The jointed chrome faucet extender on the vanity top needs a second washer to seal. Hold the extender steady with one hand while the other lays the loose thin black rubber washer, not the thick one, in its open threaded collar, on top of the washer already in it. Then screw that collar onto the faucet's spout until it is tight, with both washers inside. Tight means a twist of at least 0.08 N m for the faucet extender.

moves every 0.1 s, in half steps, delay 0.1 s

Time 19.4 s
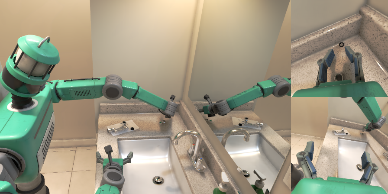C526 R478655429493524597600500508116e467618297 L548678561507557582600500491033e465615505

L497498501
L497496503501500498500
L497496503
hold
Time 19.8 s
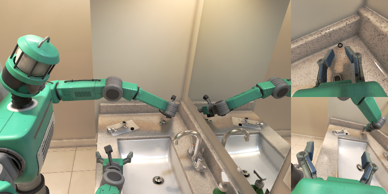C526 R478655428493524597600500508116e467618296 L549679561508556582600500491032e466616505

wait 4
L494496500
hold
hold
L495498502
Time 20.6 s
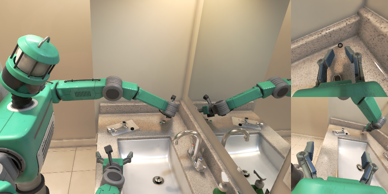C526 R479655428493524597600500508116e467618296 L548678561508556582600500491033e465616505

hold
L496500505
L498506516
L499514532
L501520541
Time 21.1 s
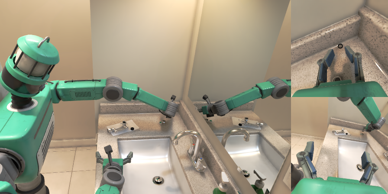C526 R478655428493524597600500508116e467618296 L549679563508556582600500491032e466617506

L502524539
L500522534
L498518527
L497512518
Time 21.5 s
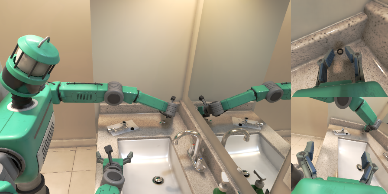C526 R479655429493524597600500508116e467618297 L550685571507556582600500491033e466626511

L496510509
L494508510
hold
L493504508
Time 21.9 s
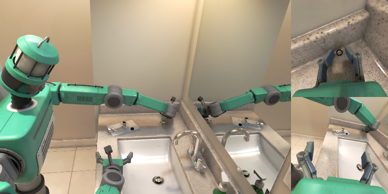C526 R478655428493524597600500508116e467618296 L550687572507556583600500491032e465632513

hold
hold
hold
L493500508500500500482
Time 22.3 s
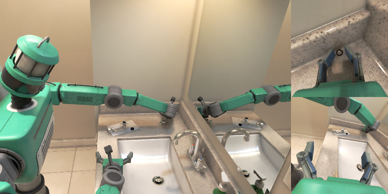C526 R478655428493524597600500508116e467618297 L550687572507556583600500491031e465632513

L491500507
hold
hold
hold
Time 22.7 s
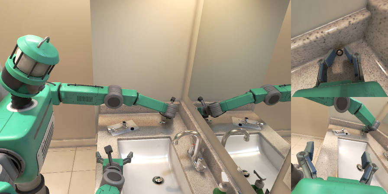C526 R479655428493524597600500508116e467618297 L550687572507556583600500491019e465632513

hold
hold
hold
L492498499
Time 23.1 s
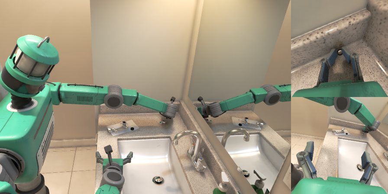C526 R478655428493524597600500508116e467618297 L550687572507556583600500491015e465632513

L488496493
L485496484
L484496475
L484496468
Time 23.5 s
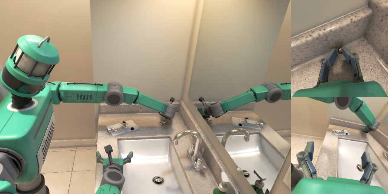C526 R479655429493524597600500508116e467618297 L548687570507556583600500491015e466627512

L484496470
L487496478
L490496486
hold
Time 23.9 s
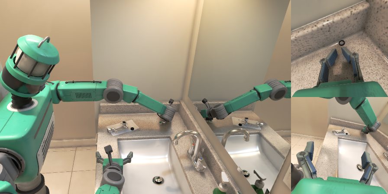C526 R478655428493524597600500508116e467618296 L546687564508556583600500491015e466620507

hold
L496496500
hold
hold
hold
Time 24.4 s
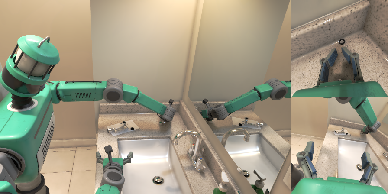C526 R479655428493524597600500508116e467618296 L546687564507556583600500491015e466620506

L502492505500514500517e498486493
L509486510500528500500e495462490
L511482511500536500500
L513484511498536499500
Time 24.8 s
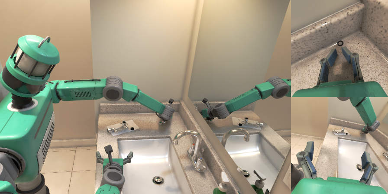C526 R479655429493524597600500508116e467618296 L548686565516556582598500481022e465615505

L518488520498526499500
L522496528500514500500
L520504527
L516508521
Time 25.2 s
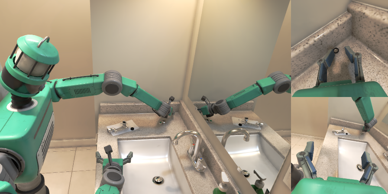C526 R478655428493524597600500508116e467618296 L552684568531556577593500463032e464610507

L508510514
L500512506
hold
L495502502
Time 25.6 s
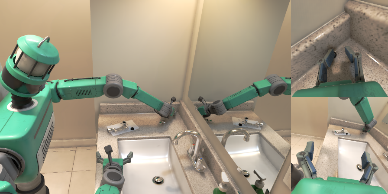C526 R478655428493524597600500508116e467618296 L555686571531556577593500462032e465615510

L491502495
L489502485
L488500476498500499500
L487500472
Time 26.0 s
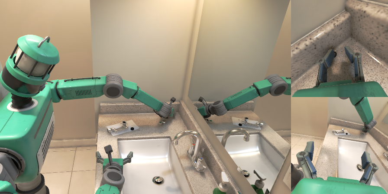C526 R478655429493524597600500508116e467618297 L554686570532555577592500462032e465614509

L487502472
L488502474
L490496481
L490496486
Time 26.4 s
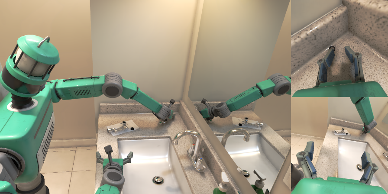C526 R479655428493524597600500508116e467618296 L552687564532556577592500462032e465611504

L495496492
L495498496
hold
hold
